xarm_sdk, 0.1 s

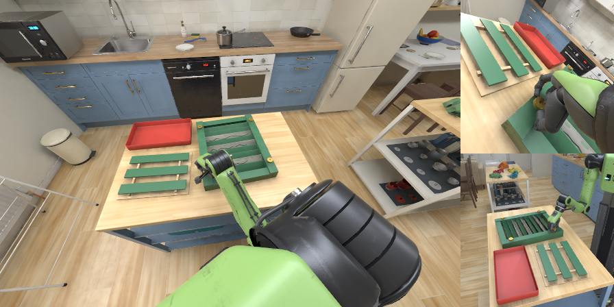R 465 -161 52, 0 0 -100, 100 -2 0, 12, tips 8 28 106, 28 67 108, 6 44 71, -10 41 63. Base. Head -35 52. Camera 112 -43 650, 51 -35 -79, -57 -82 0
arm.set_servo_cartesian([465.2, -161.2, 51.8, -180.0, 0.1, 88.7])
arm.set_gripper_position(106)
arm.move_thumb(7.6, 28.4, 106.3)
arm.move_index(27.8, 66.6, 108.4)
arm.move_middle(6.3, 44.1, 71.4)
arm.move_ring(-10.0, 41.0, 63.0)
base.move(0.0, 0.0, 0.0)
head.move(-34.9, 51.9)

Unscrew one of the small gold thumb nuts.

arm.set_servo_cartesian([465.4, -161.1, 51.5, -180.0, 0.1, 88.6])
arm.set_gripper_position(137)
arm.move_thumb(19.3, 26.9, 106.3)
arm.move_index(17.1, 68.6, 108.4)
arm.move_middle(6.3, 44.2, 70.8)
arm.move_ring(-10.0, 41.0, 62.8)
head.move(-34.8, 51.9)
